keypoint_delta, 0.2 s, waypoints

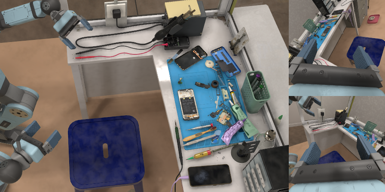R -276 1251 528, 54 7 84, 80 -37 -48, 94. L -195 1288 946, 70 27 -66, -67 59 -46, 94. Camera 1518, 4 88 47, 100 -5 0

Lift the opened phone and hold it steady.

R500500500 L555485471499506504503515509
